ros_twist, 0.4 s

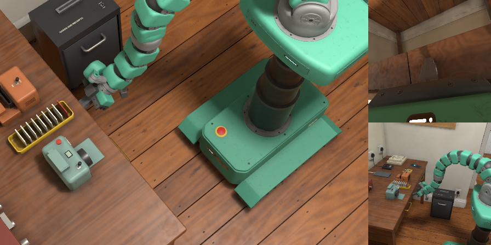R 658 -305 41, 79 -19 -59, 23 97 -1, 0. Camera 1005 488 1838, -30 -28 -91, -76 64 5

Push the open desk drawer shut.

twist: {linear: {x: 0.016, y: -0.001, z: 0.000}, angular: {x: 0.01, y: -0.01, z: -0.01}}
gripper: {position: 0.000}
